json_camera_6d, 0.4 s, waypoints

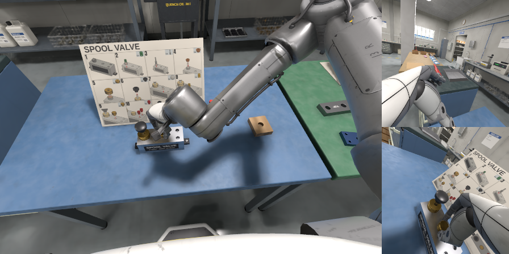R -101 17 603, 0 59 81, -69 -59 43, 12, tips 15 29 134, 18 68 136, 7 48 74, -11 43 66. L -546 -44 336, -14 -21 97, 98 8 16, 104, tips 9 10 133, 25 -112 135, 6 -113 135, -11 -113 131. Base. Head -6 54. Camera 578, 0 -59 -81
{"right": {"position": [-0.101, 0.017, 0.603], "rotation": [-0.726, 0.553, -0.409, -0.688, -0.586, 0.429], "gripper": 0.012, "thumb": [0.015, 0.029, 0.134], "index": [0.018, 0.068, 0.136], "middle": [0.007, 0.048, 0.074], "ring": [-0.011, 0.043, 0.066]}, "left": {"position": [-0.546, -0.044, 0.336], "rotation": [0.112, -0.973, -0.200, 0.984, 0.080, 0.160], "gripper": 0.104, "thumb": [0.009, 0.010, 0.133], "index": [0.025, -0.112, 0.135], "middle": [0.006, -0.113, 0.135], "ring": [-0.011, -0.113, 0.131]}, "base": [0.000, 0.000, 0.000], "head": [-0.100, 0.942]}

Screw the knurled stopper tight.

{"right": {"position": [-0.100, 0.016, 0.604], "rotation": [-0.994, -0.093, 0.064, 0.113, -0.805, 0.582], "gripper": 0.000, "thumb": [0.017, 0.048, 0.130], "index": [0.019, 0.053, 0.131], "middle": [0.007, 0.048, 0.069], "ring": [-0.011, 0.045, 0.061]}, "left": {"position": [-0.546, -0.044, 0.336], "rotation": [0.113, -0.973, -0.200, 0.984, 0.081, 0.161], "gripper": 0.104, "thumb": [0.009, 0.010, 0.133], "index": [0.025, -0.112, 0.135], "middle": [0.006, -0.113, 0.135], "ring": [-0.011, -0.113, 0.131]}, "base": [0.000, 0.000, 0.000], "head": [-0.097, 0.941]}
